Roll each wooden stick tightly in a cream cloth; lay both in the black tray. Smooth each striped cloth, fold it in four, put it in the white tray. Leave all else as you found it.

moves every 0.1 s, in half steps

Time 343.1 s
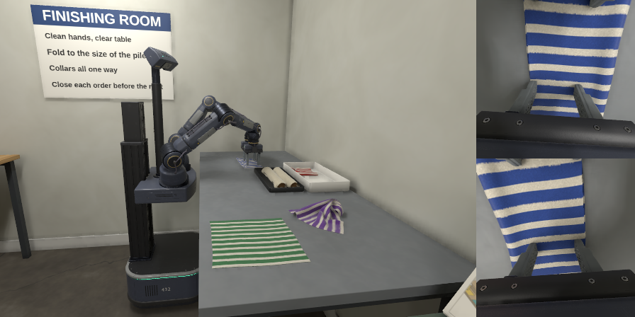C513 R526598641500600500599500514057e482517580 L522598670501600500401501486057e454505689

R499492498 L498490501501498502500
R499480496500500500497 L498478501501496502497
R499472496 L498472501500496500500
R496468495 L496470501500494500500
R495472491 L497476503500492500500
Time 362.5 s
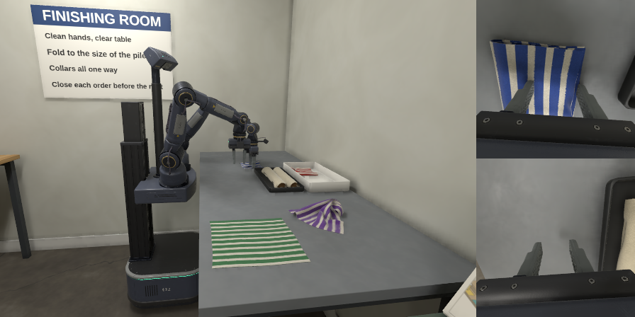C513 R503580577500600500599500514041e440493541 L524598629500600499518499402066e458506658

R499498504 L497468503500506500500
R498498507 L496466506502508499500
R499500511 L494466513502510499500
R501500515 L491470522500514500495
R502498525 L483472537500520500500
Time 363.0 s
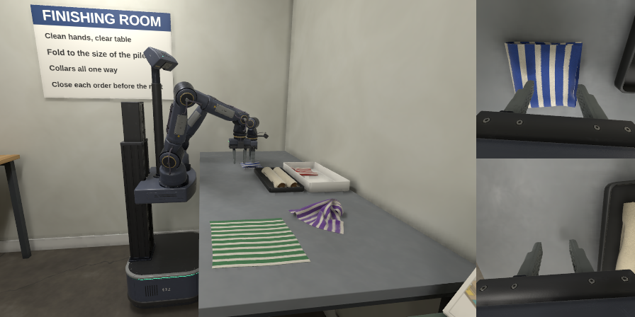C513 R504581579500600500599500514041e442493541 L523589632500600500509500400066e455503660

R503498533 L476472553500526500491
R503500539 L470472561500532500500
R505500545 L466474569500534500495
R507500551 L464476574500536500500
R507500552 L462478574501538502496
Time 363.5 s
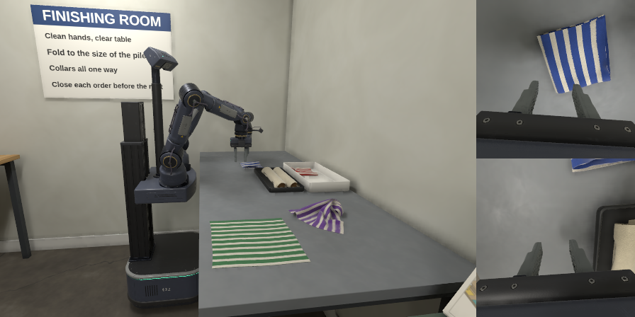C513 R505581589500600500599500514041e449495544 L516583647501600500483500401052e446496674

R505500551 L464482567501536502500
R504502549 L464484563500536500500
R505502553 L465488558500536500500
R504504556499498498500 L465490552500534500495
R505506559e536514526 L464492550502534499500
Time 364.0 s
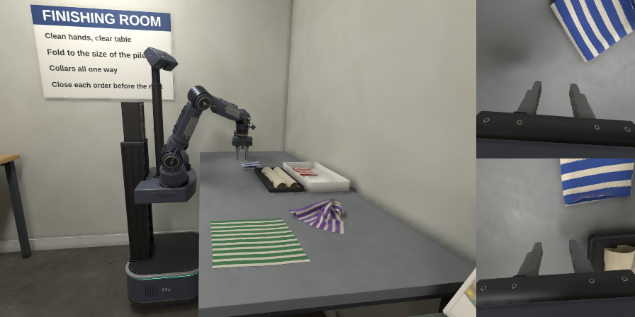C513 R507581604500600500599500514041e457497551 L507579664500600499450499413043e435493686

R504506562501498497500 L464492550502536499500
R505510566501498497500 L462492549501536502500
R504510566501498497500 L462492545501534502496
R504512562501498497500 L465494541500536500500
R504512554501496496500 L470496536500534500500
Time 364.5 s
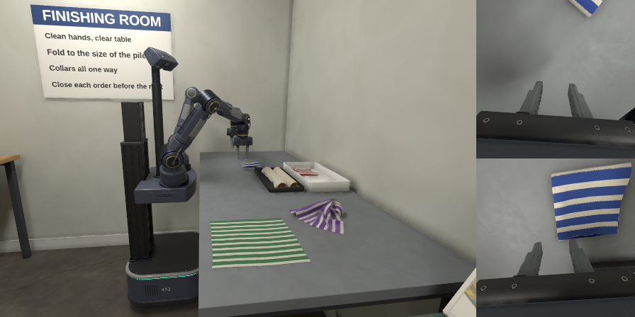C513 R509584623502600500599498516041e466501561 L497577678500600499422500437039e424491693

R504512543 L473496526500534500500
R502512531501498497500 L481498517500534500500
R503514522503500497500 L485498511502534499500
R501514516501500496500 L488498508502532499497
R500514513501498496500 L487498506500532500500
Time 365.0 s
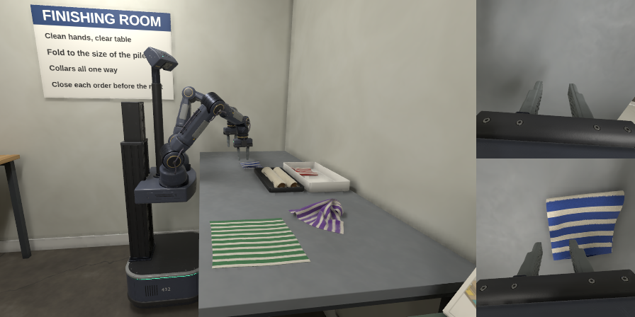C513 R511588631505600500598495518041e470504567 L492577684500600500406500466039e419490695

R500514513501498496500 L489500506500530500500
R501512508 L492498503500526500500
R500510506501500497500 L494498502500520500500
hold
L497498499500502500500
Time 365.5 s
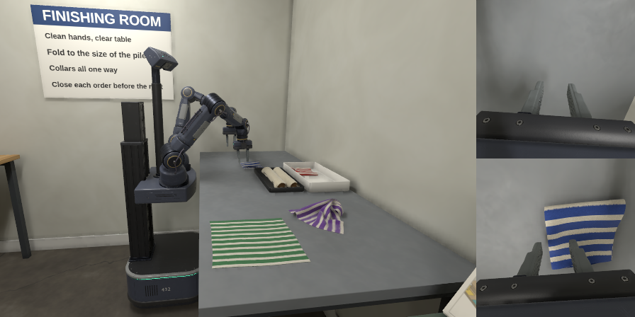C513 R511592634507600501598493519041e471504569 L490577685500600499401500486036e417490696

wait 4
L499500498
hold
hold
hold
R500508500
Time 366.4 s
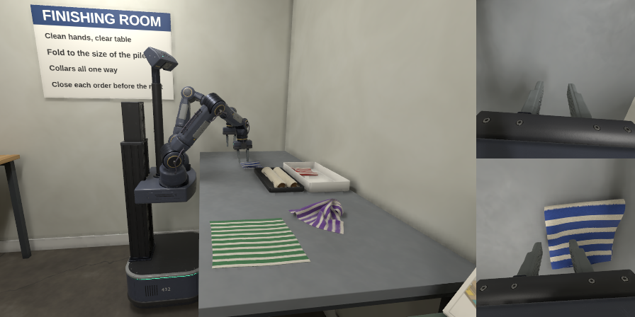C513 R511591634507600501598493519041e471504569 L490577685500600499401500486036e418490696

R500518500
R499520498
R499518496
R499516496
R499512498
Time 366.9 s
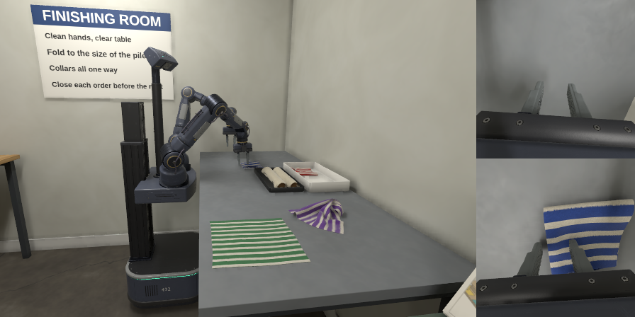C513 R511596633507600501598493519041e473506570 L490577685500600499401500486036e418490696

R500508500
R498508501
R497506499
R497504499
hold
hold
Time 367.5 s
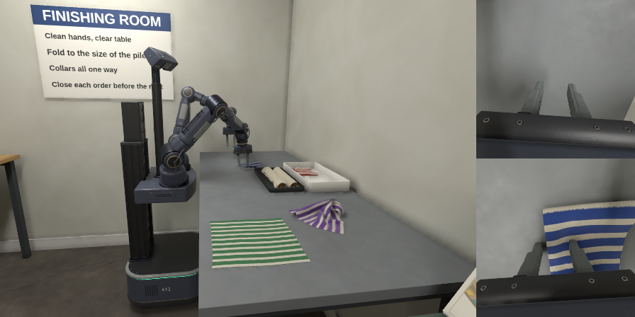C513 R511598634507600501598493519041e473506570 L490577685500600499401500486036e418490696

hold
R502502499499500498495
R502502499499500498492
R504502499501500497500
R506502500501500497493 L499498498
R506502500501500496500
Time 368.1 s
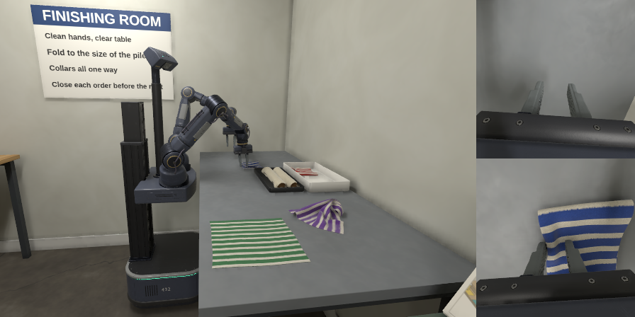C513 R512598634509600501598491519029e473506570 L490577684500600499401500486036e418491696

R504502501501500496495
R506502500501500496500
R506502500501500496496
R506502500
R504502501501502497495
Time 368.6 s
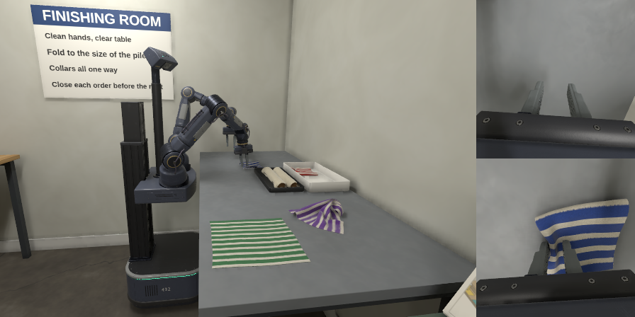C513 R513598634511599502598489519016e473506571 L490577684500600499401500486036e418491696

R506500500
R504500499499500498496
R504500499
R502500499500500500496
R502500499500500500500
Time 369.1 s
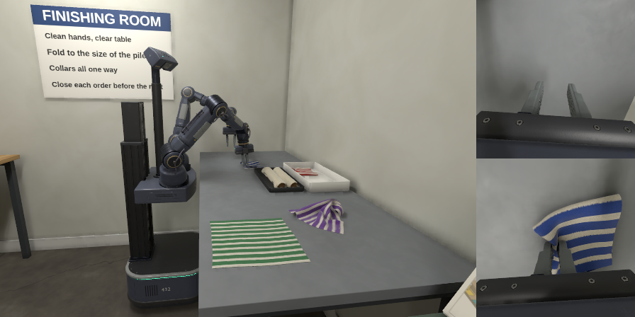C513 R515598634512599502598488518010e473506571 L490577684500600499401500486036e418490696

R502502499500500500496
R504502501
R502506499
hold
hold
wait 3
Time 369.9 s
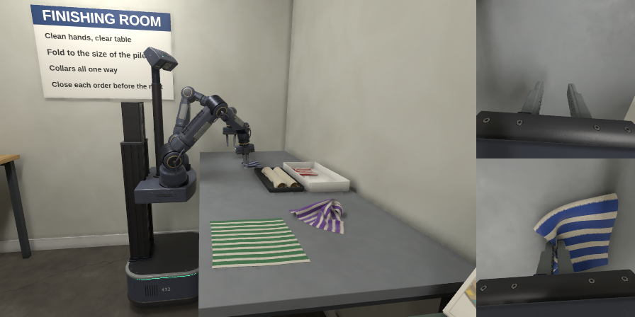C513 R516598634512599502598487518005e474507571 L490577684500600499401500486036e418491696

R500496500500500500500
R500490500501500497500
R503482501501500496500
R503474501500500494500
R506468500502500493500
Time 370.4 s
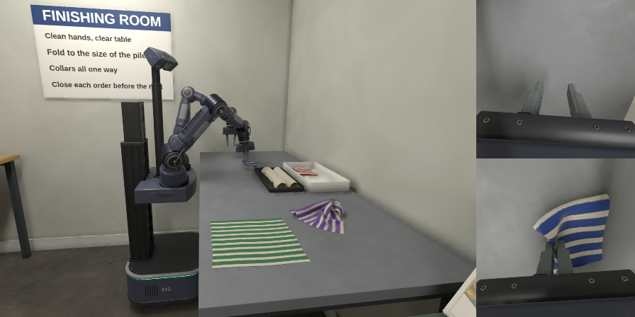C513 R517595634515599502597485518005e472505571 L490577684500600499401500486036e417491696

R508466499502500493500
R514462497501500489500
R520454497502500487500
R524450496502502487500
R528448495503502484500
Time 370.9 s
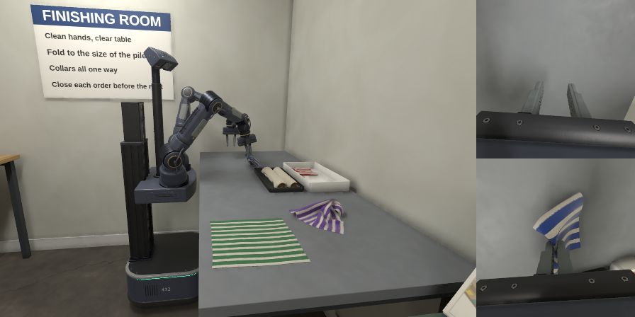C513 R522582634526596504595474517005e468502569 L490577684500600499401500486036e418490696

R530450494503500484500
R531450492503500484500
R532450487501502485500
R535450484503502484500
R535452484504502486500
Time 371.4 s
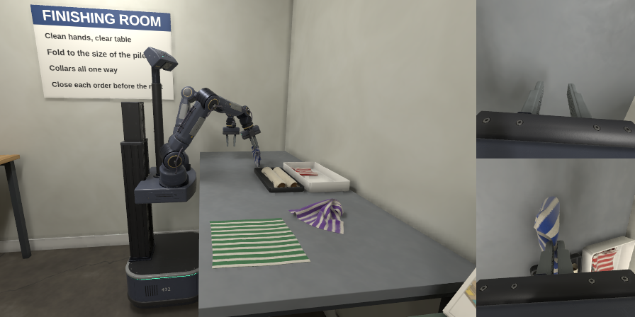C513 R532569631540592506590460515005e463499566 L490577684500600499401500486036e418490696

R530456483502502487500
R526462485502500489500
R520472489501500491500
R511484494
R501494497501500497500
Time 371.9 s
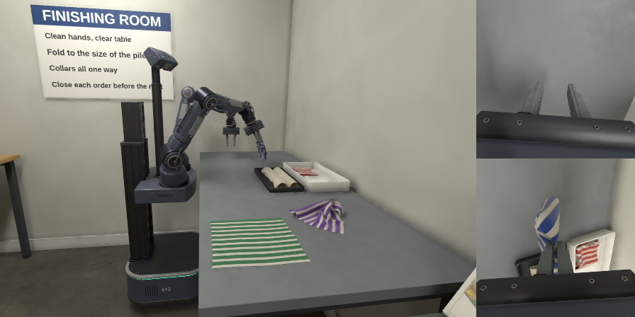C513 R537561628546588506587453514005e462498564 L490577684500600499401500486036e418490696

R497498499
hold
hold
hold
hold
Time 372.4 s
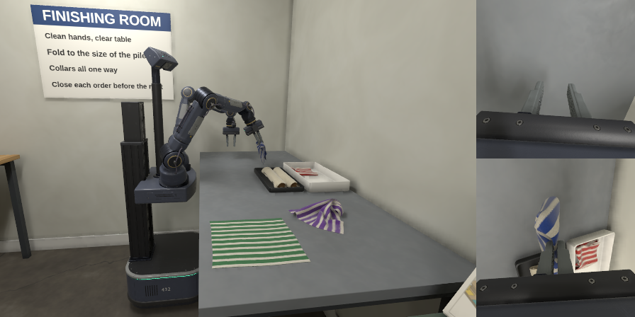C513 R537561628547588507587453514005e461497564 L490577684500600499401500486036e418490696

hold
hold
hold
hold
R512492492499500498500
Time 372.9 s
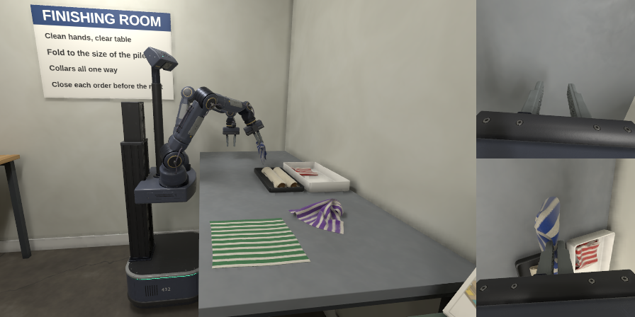C513 R538561628547588507587453514005e461497564 L490577684500600499401500486036e418490696

R526484485501500496500
R539480478502502495500
R546476474502502493500
R552474472502502493500
R555474471502502493500e520516491
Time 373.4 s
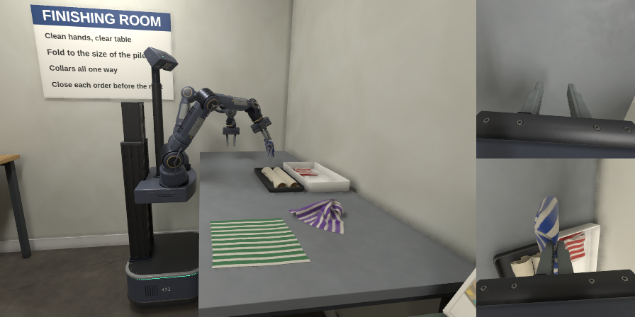C513 R548556622551586507585449513005e464499563 L490577684500600499401500486036e418490696

R559478467501500491500
R560482467501500491500
R559490469501500491500
R561496469501500491500
R563498468501500489500
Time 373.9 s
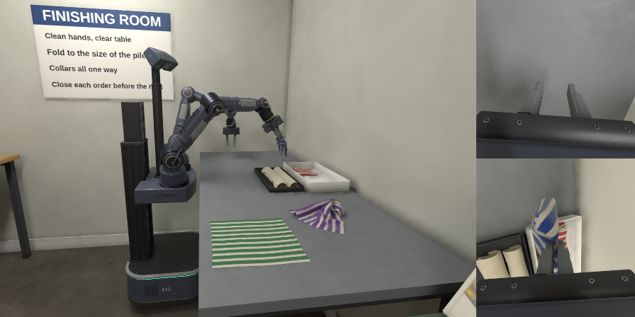C513 R567553613557582508581442512005e470504561 L490577684500600499401500486036e417491696

R565496467502500489500
R567498467502500489500
R567498469503500490500
R564498472501502491500
R559498476501500489500
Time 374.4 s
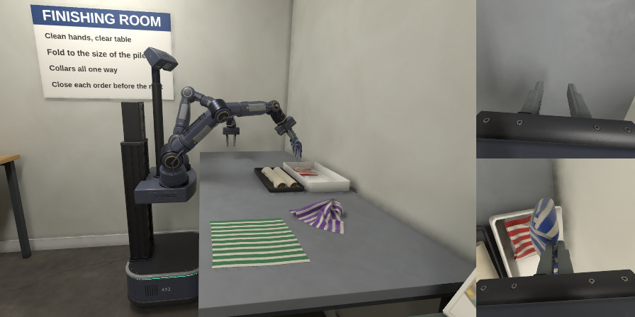C513 R584553605563577509576436511005e478511562 L490577684500600499401500486036e417491696

R552500478501500489500
R547504482501500491500
R544510487501500491500
R545516489501500491500
R540520488501500491500
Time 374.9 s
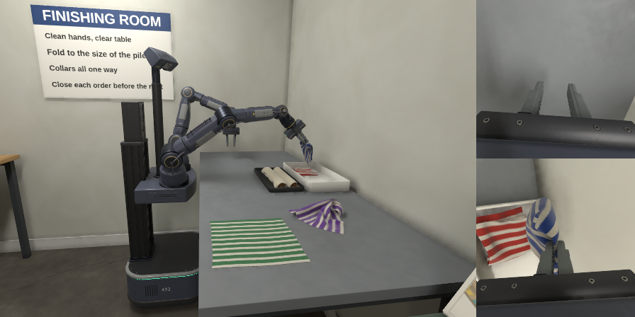C513 R599556601570571510570430510005e485520564 L490577684500600499401500486036e417491696

R539522489502500493500
R535524490500500494500
R530522494500500494500
R523518494
R517512494501502496500
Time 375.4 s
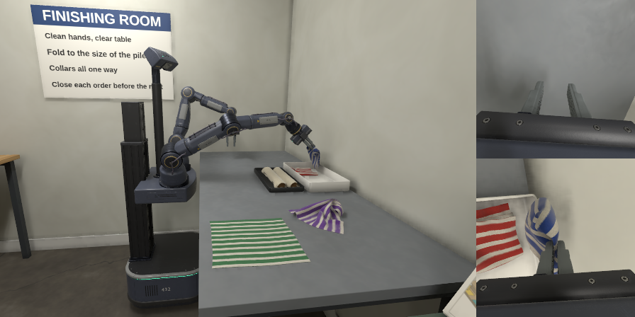C513 R608562599573568510567426510005e490528566 L490577684500600499401500486036e417491696

R508506497
hold
hold
hold
hold
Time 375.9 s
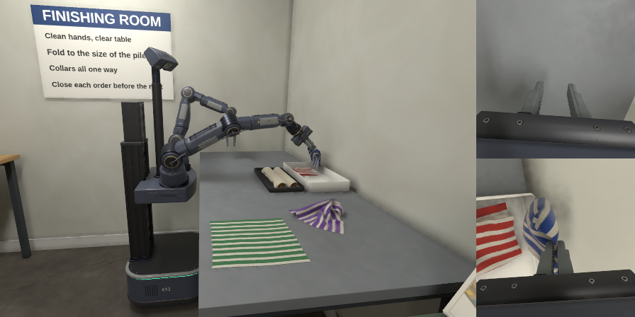C513 R608563598574567510566426510005e491529566 L490577684500600499401500486036e417491696

hold
hold
hold
hold
hold
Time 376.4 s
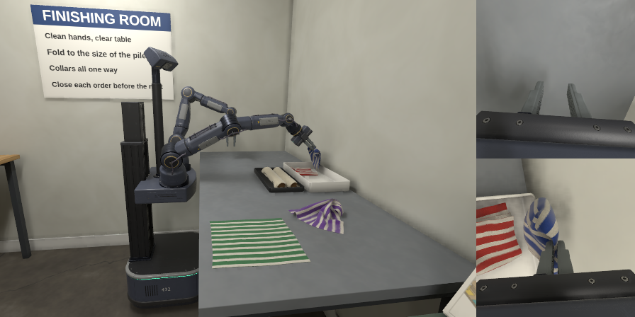C513 R608563598574567510566426510005e491529566 L490577684500600499401500486036e417491696

R497504497500490500500
R494508494501482502500
R492512490501478502500
R490514491499478503500
R489518493499482504500
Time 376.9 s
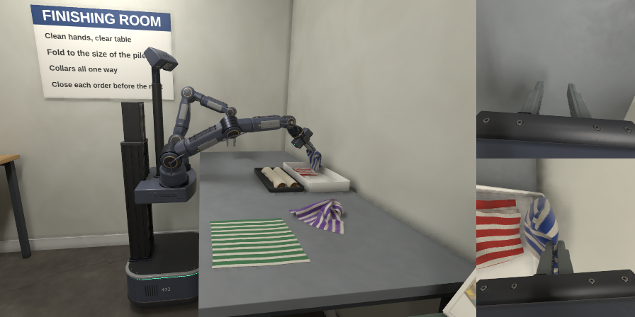C513 R607566596570569522565427521005e491530560 L490577684500600499401500486036e417491696

R490520495499490504500
R490524497499498504500
R491526499499502504500
R487530500498502505500
R485532499496504508500
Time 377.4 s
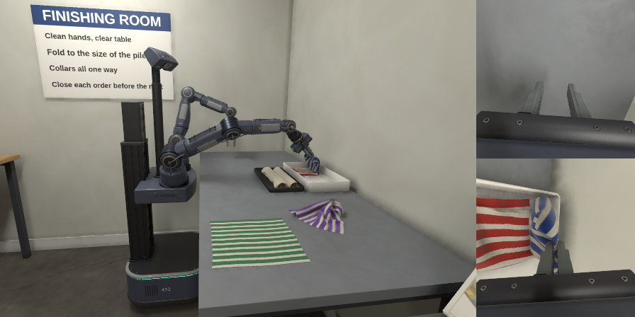C513 R605574596566572522569431523005e492531558 L490577684500600499401500486036e417491696

R478532499496508512500
R473532501496510514500
R470530500495510516500
R472528497495508516500
R470528500496508518500
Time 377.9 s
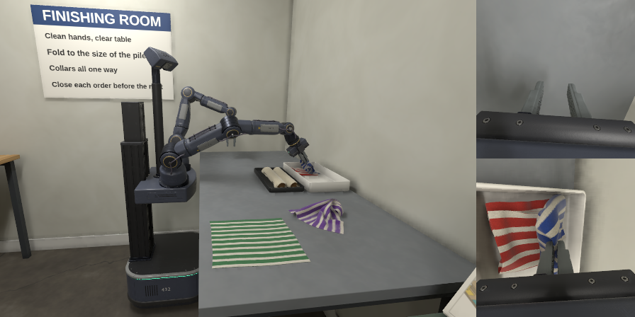C513 R599582596557581514578441519005e491530560 L490577684500600499401500486036e417491696

R470528500496510518500
R472524497497508516500
R473520496498506513500
R476516498498506511500
R478514499497504510500
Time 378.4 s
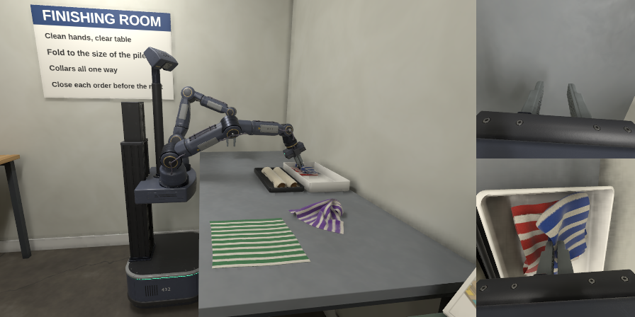C513 R592588596546588508587453515005e492530562 L490577684500600499401500486036e417491696

R480512498498504507500
R482508498499502504500e499500492
R485506499499502504500e502504493
R489504498
hold
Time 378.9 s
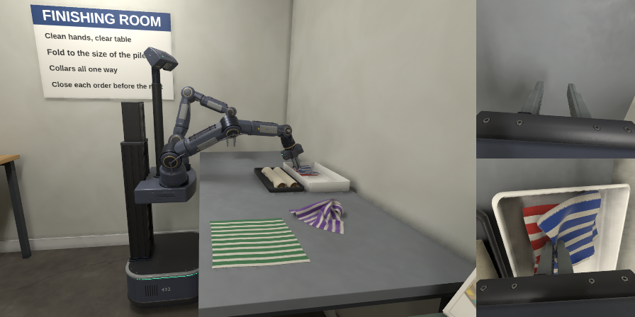C513 R588591595542590506589457513005e491530561 L490577684500600499401500486036e417490696

hold
R497498499
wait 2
R500500500501498502500
R502500499499494504500
R504500499499492504500
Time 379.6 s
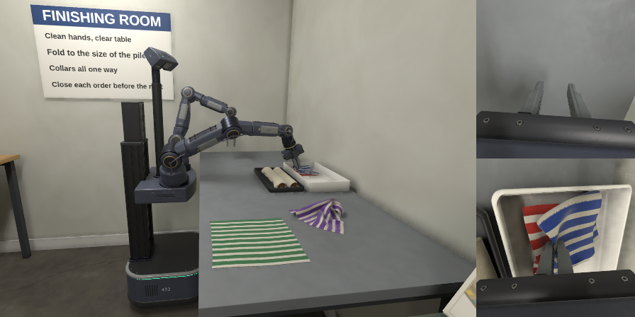C513 R588591595540591507590459516005e492531561 L490577684500600499401500486036e417490696

R504500499499490504500
R506502498498488505500
R506500498498488505500
R504500499498488505500
R503500497499490504500
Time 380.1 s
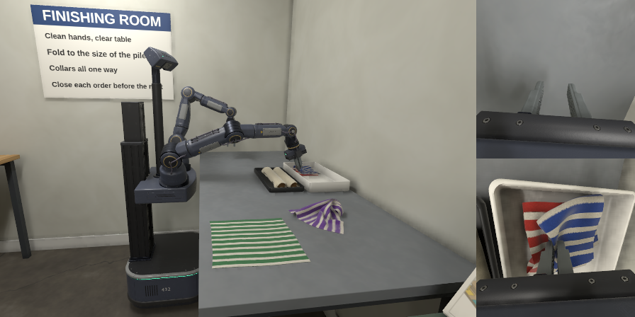C513 R590592595535593510590464526005e495537564 L490577684500600499401500486036e417490696

R503502497499492504500
R501500497499494504500
hold
R498498501
hold
hold
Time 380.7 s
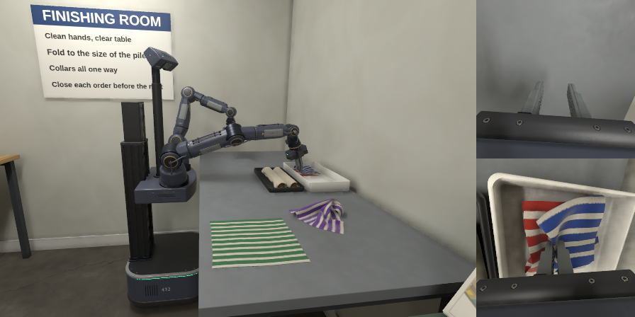C513 R591592594532594511589466529005e496540567 L490577684500600499401500486036e417490696

R496500499500500500503
R495500498499500498510
R492500496
R490500497500500500522
R489500498499500504500
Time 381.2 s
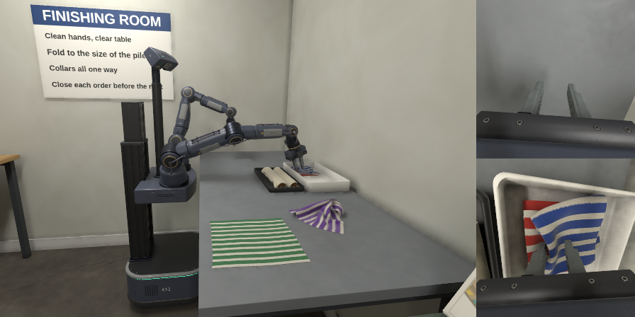C513 R589593594532594510589466529027e495538564 L490577684500600499401500486036e417490696

R488498496498500505504
R485496494499500504500
R484490495
R482482496
R481472494498502501504
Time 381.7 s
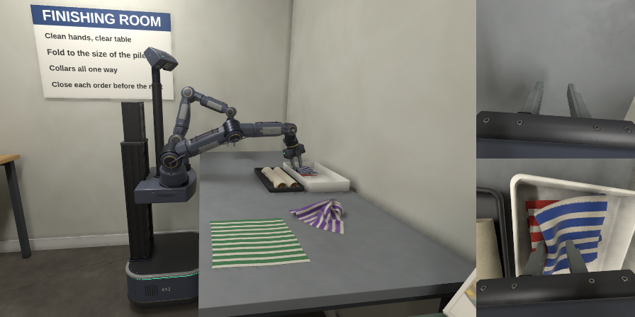C513 R586590593530595510590468529035e494535562 L490577684500600499401500486036e417490696

R481464494498504501500
R482458496500506500500
R481452494500508500500
R480448492500510500500
R485450493500510500500
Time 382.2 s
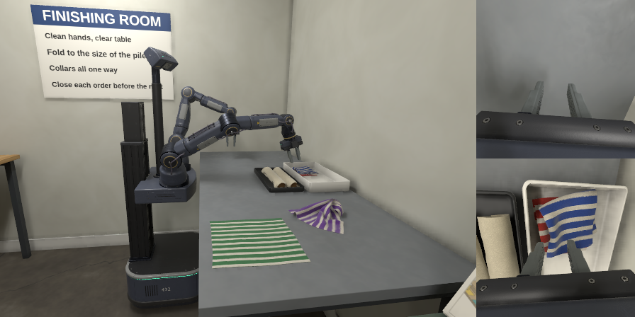C513 R581578591531595507592469523035e490527560 L490577684500600499401500486036e417490696

R487462494500508500500
R492478496
R496492499
hold
hold
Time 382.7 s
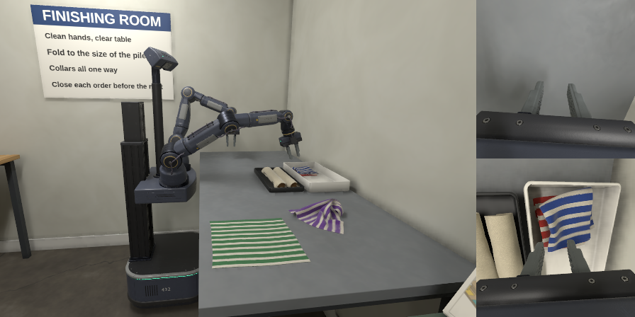C513 R580574591531595506593469520035e488525561 L490577684500600499401500486036e417490696

R472498493499502504500 L488500477
R447498486500502506500 L479500450
R426496481499504509500 L472498429
R410498478498506511500 L467500414
R399498477498506511500 L465502409
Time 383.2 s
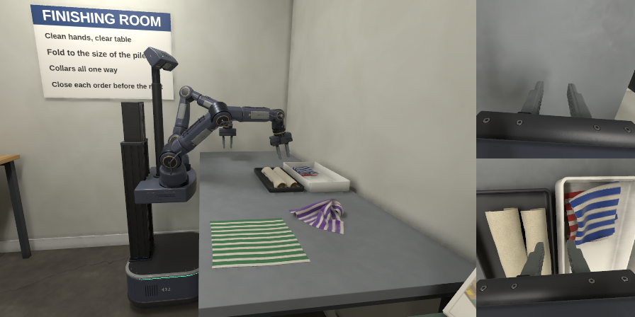C513 R562574586524597504596476517035e479515552 L484577667500600500401500486036e416490694

R394498475498504513500 L463502405
R391498478498504513500e438458460 L463502405
R391498478498504513500 L467502408500500500500
R397498482499502511500 L473502420
R400500485499502509500 L477504427
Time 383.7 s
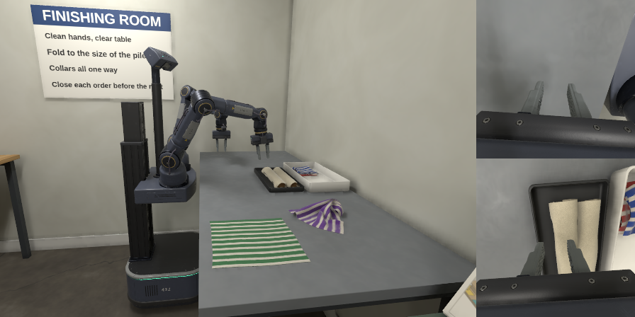C513 R534574581514599502598486514035e461502542 L475578643500600500401500486036e419489690

R398506486499500509500 L479506433
R394510486 L479510433
R392514486500500506500 L479512433
R390516487501500508500 L482512434499500498500
R392520486498500507500 L485514437
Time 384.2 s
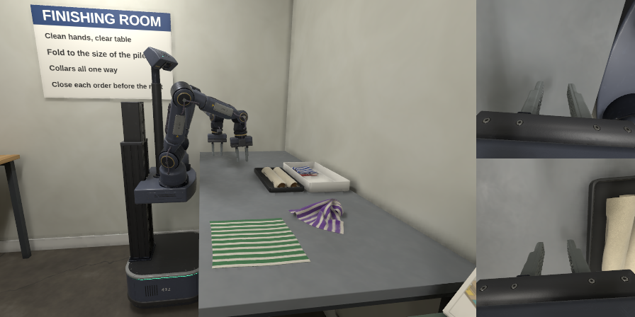C513 R505578577508600501599492514035e439493539 L471581625501600500401501486036e426489682

R392522486498500507500 L484514440
R397522489 L486514446499500498500
R403520489499500504500 L486514448
R412520490499500504500 L486514454
R423518490500500506500 L488512460499500498500
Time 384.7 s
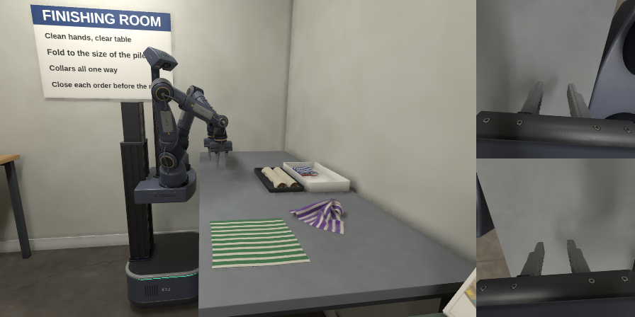C513 R481584574505600501599495514035e417489541 L467585612502600501401502485036e432490672

R439514493 L491510467
R452510495 L494506475
R472506497 L495502487
hold
L498500501
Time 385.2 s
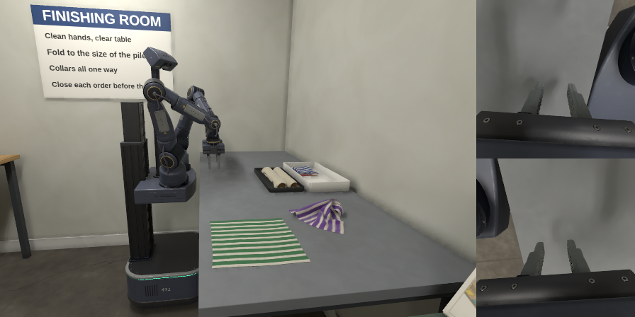C513 R471587572503600501599497514035e408489543 L466587606502600500401502485036e434491667

hold
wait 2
R499498503 L499500503
L498500505
R499498503
L498498501
